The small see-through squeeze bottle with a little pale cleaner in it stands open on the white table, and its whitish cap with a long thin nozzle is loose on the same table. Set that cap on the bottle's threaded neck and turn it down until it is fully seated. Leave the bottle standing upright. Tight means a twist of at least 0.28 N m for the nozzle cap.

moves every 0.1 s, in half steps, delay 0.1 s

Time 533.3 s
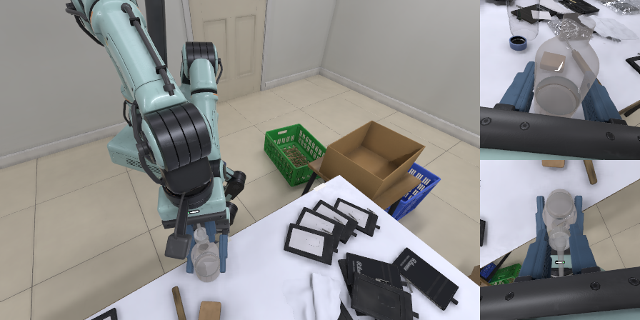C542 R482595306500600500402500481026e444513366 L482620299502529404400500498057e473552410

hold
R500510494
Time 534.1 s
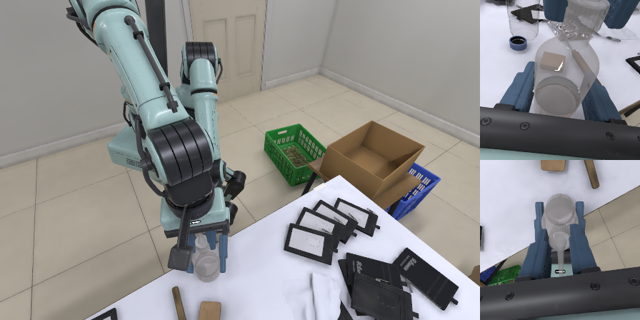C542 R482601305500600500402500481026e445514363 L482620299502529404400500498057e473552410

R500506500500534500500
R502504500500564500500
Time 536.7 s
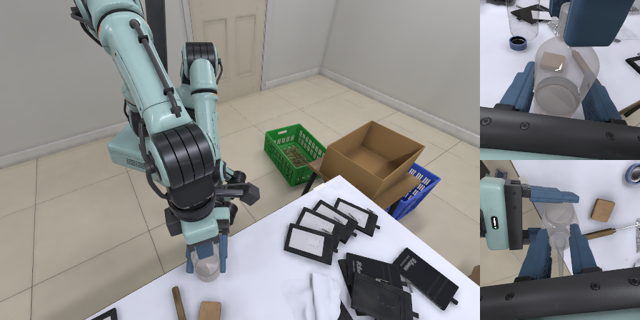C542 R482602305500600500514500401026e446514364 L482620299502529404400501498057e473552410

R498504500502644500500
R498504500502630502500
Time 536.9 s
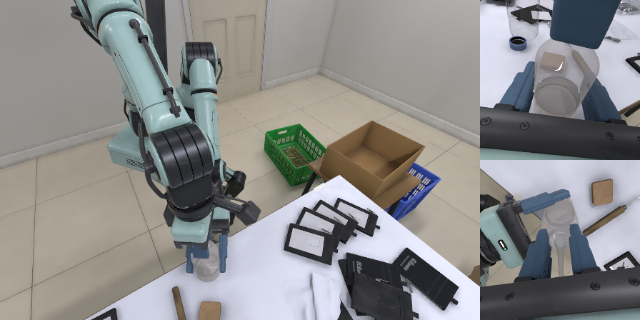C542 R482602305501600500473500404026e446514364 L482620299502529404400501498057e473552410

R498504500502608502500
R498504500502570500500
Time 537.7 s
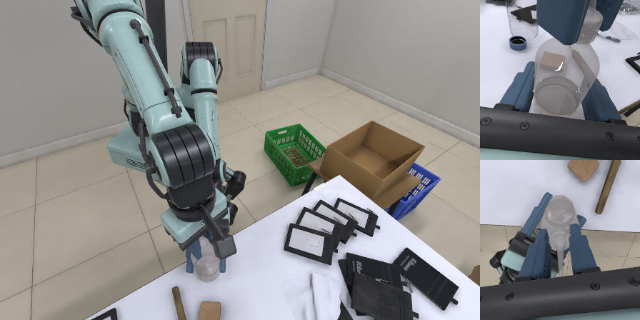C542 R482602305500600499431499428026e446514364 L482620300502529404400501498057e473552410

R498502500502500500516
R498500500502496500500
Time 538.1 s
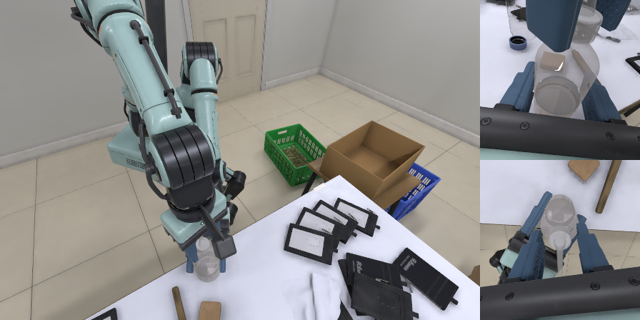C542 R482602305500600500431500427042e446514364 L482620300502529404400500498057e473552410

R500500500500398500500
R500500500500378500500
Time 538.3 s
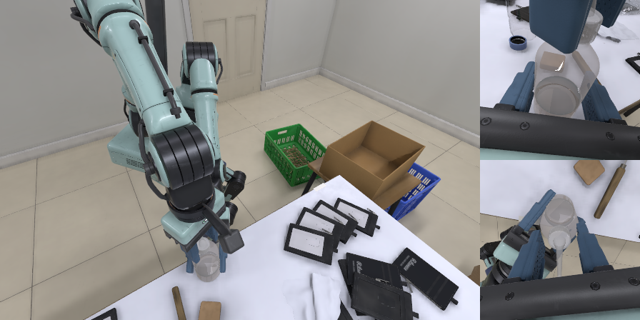C542 R482602305500600500448500415042e446514364 L482620300502529404400500498057e473552410

R500500500500366500500
R500500498500362500500
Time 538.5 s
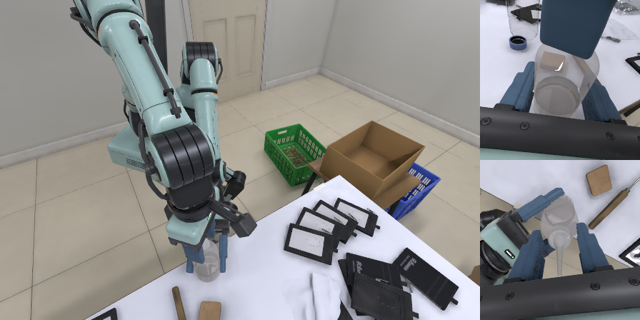C542 R482602305500600500481500402042e446514364 L482620300502529404400500498057e473552410

R500500498500360500500
R500500498500360500500
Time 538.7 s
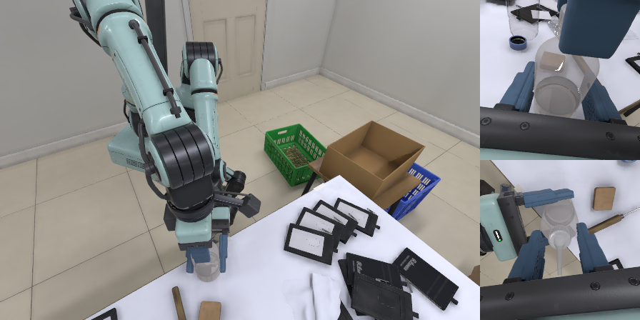C542 R482602305500600500520500402042e446514364 L482620300502529404400500498057e473552410

R500500500500358500500
R500500500500358500500
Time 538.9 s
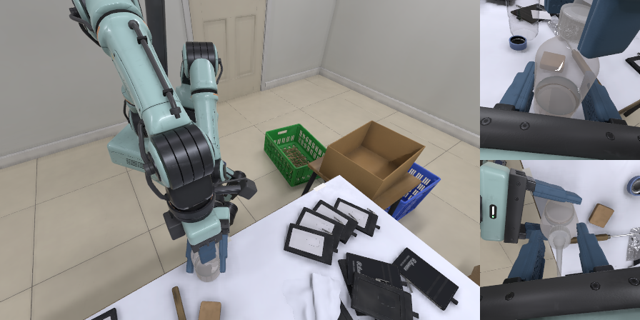C542 R482602305500600500565500424042e446514364 L482620300502529404400500498057e473552410

R500500500500358500500
R500500500500360500500
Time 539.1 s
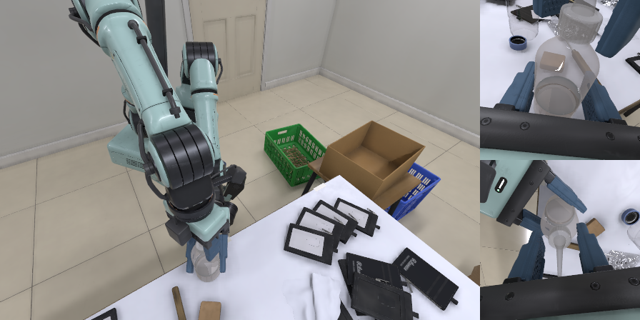C542 R482602305500600500590500456042e446514364 L482620300502529404400500498057e473552410

R500500500500360500500
R500500500500364500500
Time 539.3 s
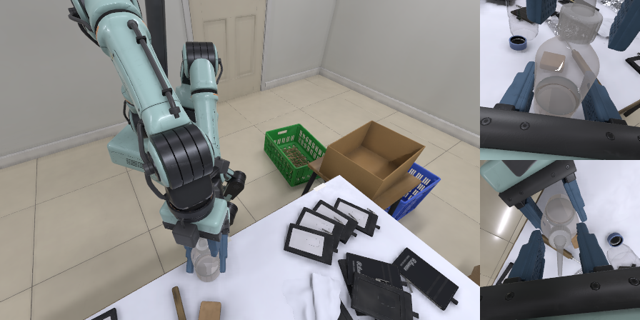C542 R482602305500600500599500485042e445514364 L482620300502529404400500498057e473552410

R500500500500376500500
R500500500500396500500e506500500
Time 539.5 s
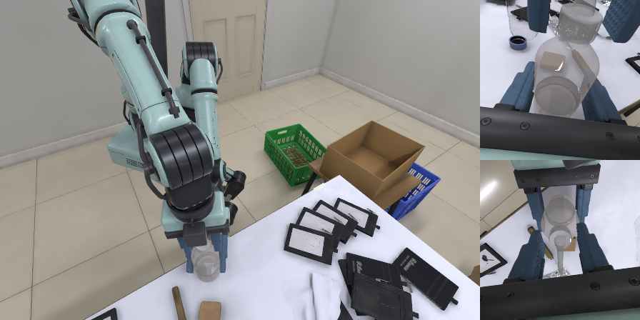C542 R482602305500600500595500532042e445514363 L482620300502529404400500498057e473552410

R500500500500432502500
hold
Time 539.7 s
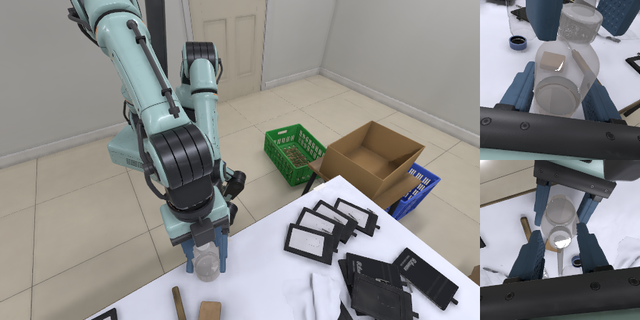C542 R482602305500600500584500554042e446514364 L482620300502529404400500498057e473552410

hold
R500500500500498500460
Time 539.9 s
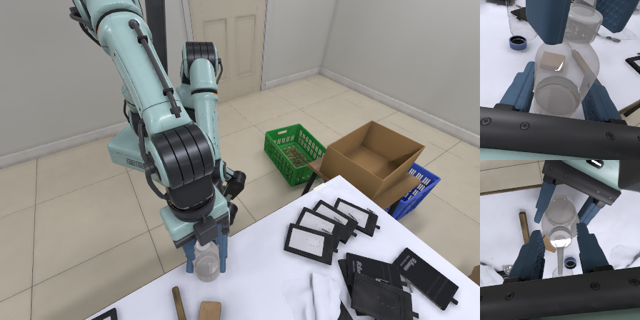C542 R482602305500600500581500558042e446514364 L482620300502529404400500498057e473552410

R500502498500500500460
R500502498500500500460
hold
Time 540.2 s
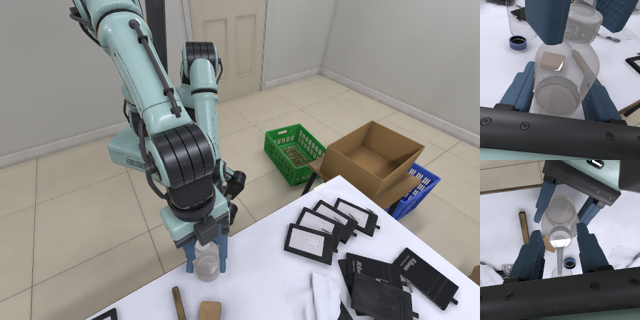C542 R482602305500600500581500558042e446514364 L482620300502529404400500498057e473552410

R500500500
R500500500500500500473
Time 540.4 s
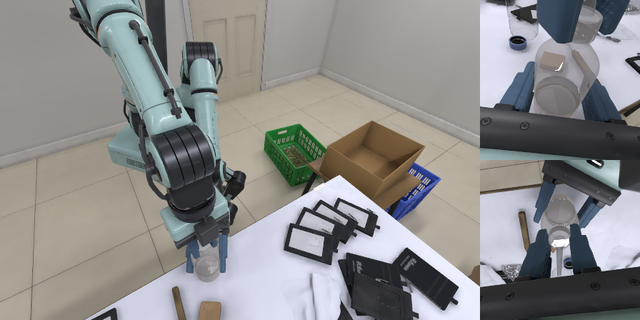C542 R482602305500600500581500558027e446514363 L482620299502529404400500498057e473552410

R500500500500506500500
R500500500500532500500
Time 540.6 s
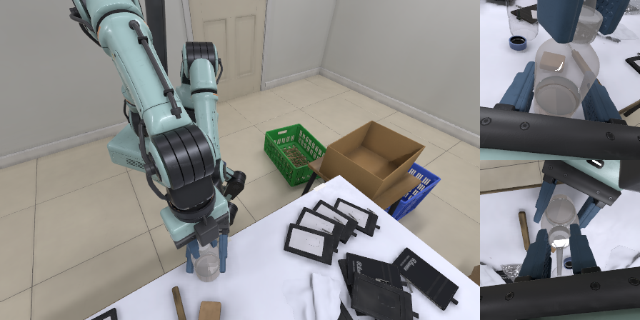C542 R482602305500600500581500558027e446514364 L482620299502529404400500498057e473552410

R500500500500564500500
R500500500500598500500
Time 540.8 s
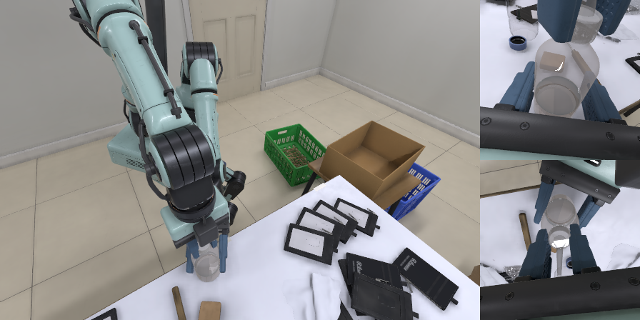C542 R482602305500600500586500551027e446514364 L482620299502529404400500498057e473552410

R500500500500618500500
R500500500500630500500
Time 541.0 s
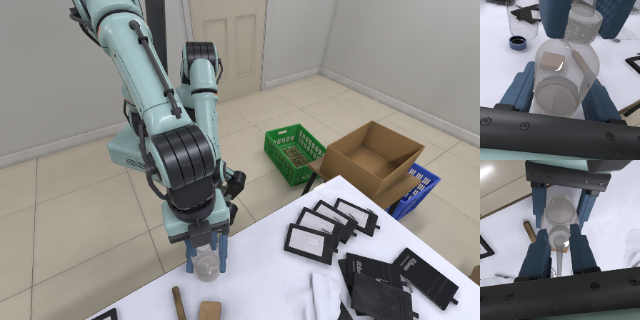C542 R482602305500600500599500516027e446514363 L482620299502529404400500498057e473552410

R500502500500634500500
R500502500500636500500
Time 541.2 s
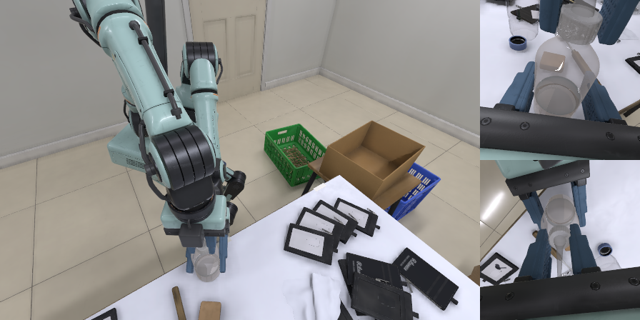C542 R482602305500600500598500478027e446514363 L482620299502529404400500498057e473552410

R500500500500636500500
R500500500500634500500
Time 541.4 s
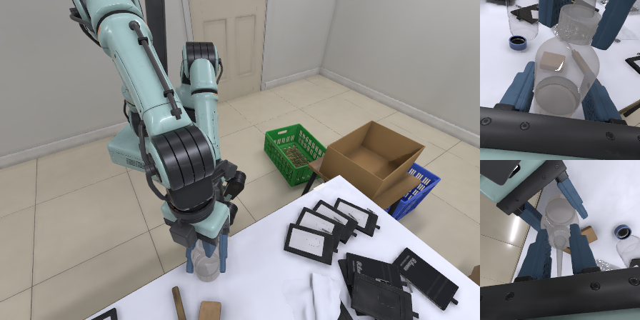C542 R482602305500600500587500451027e446514363 L482620299502529404400500498057e473552410

R500500500500634500500
R500500500500632500500
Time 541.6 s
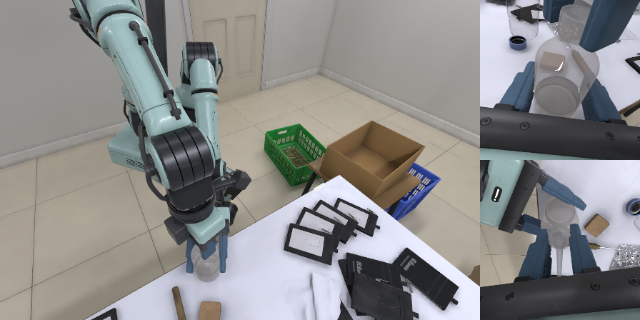C542 R482603305500600501555501416027e446514363 L482620299502529404400500498057e473552410

R500500500500628500500
R500500500498606500500
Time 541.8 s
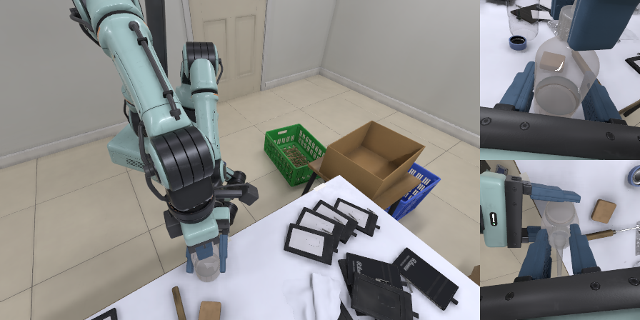C542 R482603305500600501529501404027e446514363 L482620299501529404400500499057e473552410

R500500498498580500500
R500500498500548500500
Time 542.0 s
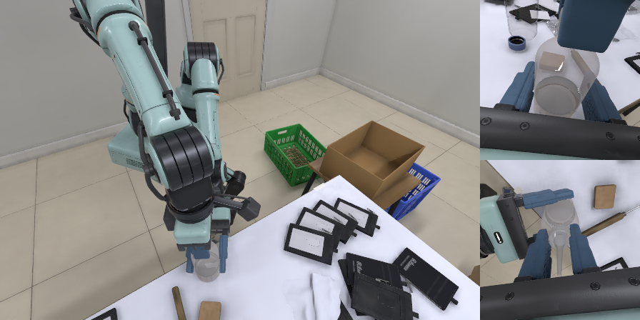C542 R482603305500600500496500400027e446514364 L482620299500529404400500500057e474552410

R500500498500526500500
hold
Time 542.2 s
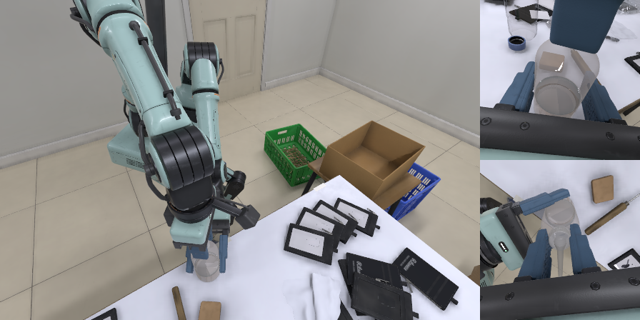C542 R482603305500600500487500401027e446514364 L482620299501529404400500499057e474552410

hold
L502502500500496500500
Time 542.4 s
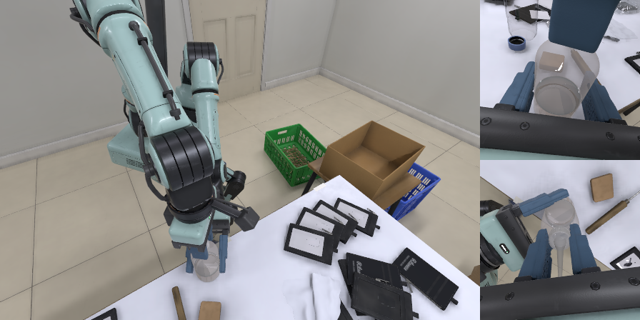C542 R482603305500600500485500401026e446514363 L482620299501529404400501500057e474552410

hold
hold
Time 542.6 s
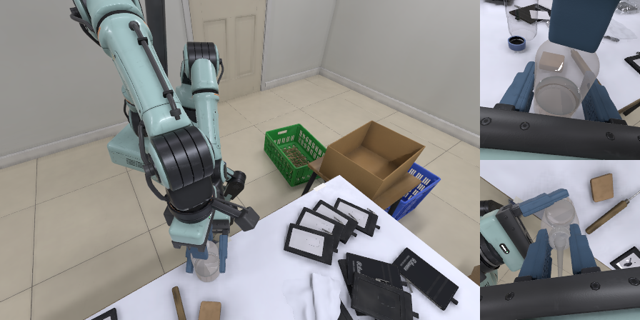C542 R482603305500600500485500401026e446514363 L482620299501529404400501499057e474552410

hold
R500502500500530500500
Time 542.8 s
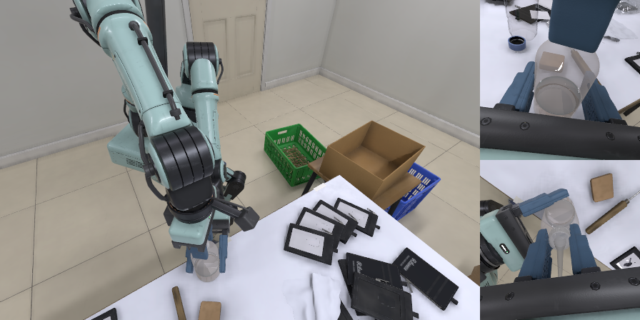C542 R482603305500600500486500401026e446514363 L482620299501529404400501499057e473552410

R500502500500552500500
R500502500500554500500
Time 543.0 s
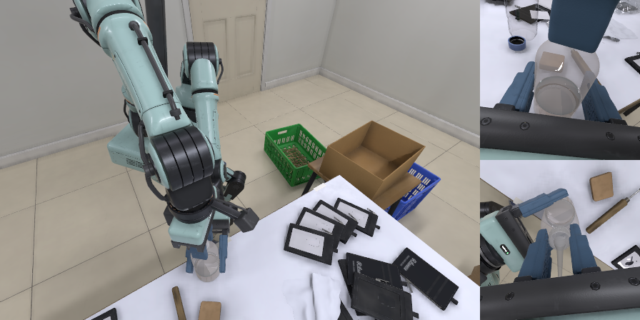C542 R482603305500600500475500403027e446514363 L482620299501529404400501499057e473552410

hold
hold
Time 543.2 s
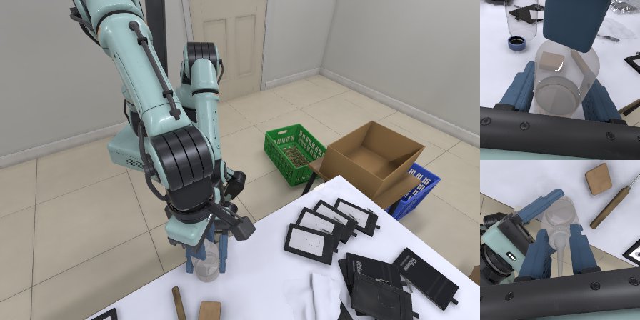C542 R482603305500600500464500407027e446514363 L482620299501529404400501500057e474552410

hold
hold
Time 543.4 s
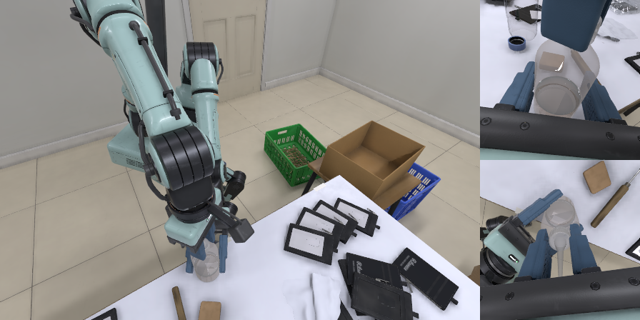C542 R482603305500600500462500407027e446514364 L482620299501529404400501499057e473552410

R498502500500504502525 L502502500500496500523
hold
hold
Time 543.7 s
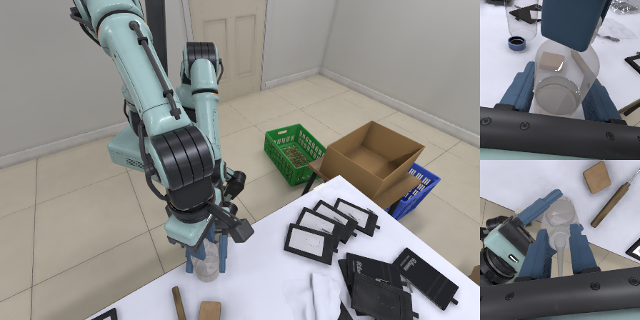C542 R482603305500600500462500408035e446514364 L482621299501529404400501499062e473552410

hold
R502496500 L502498502500500500505
